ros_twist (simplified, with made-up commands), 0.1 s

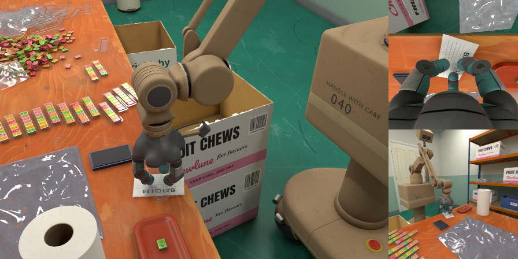R 664 -49 34, 0 0 -100, 58 81 0, 23, tips 0 -19 118, 17 10 118, -24 14 121. Camera 838 504 596, -33 -72 -61, -91 42 -1

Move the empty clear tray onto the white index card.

twist: {linear: {x: 0.002, y: 0.000, z: -0.006}, angular: {x: 0.00, y: 0.00, z: 0.00}}
gripper: {position: 0.008}
thumb: {thumb_x: 0.000, thumb_y: 0.000, thumb_z: 0.000}
index: {index_x: 0.000, index_y: 0.000, index_z: 0.000}
middle: {middle_x: 0.000, middle_y: 0.000, middle_z: 0.000}
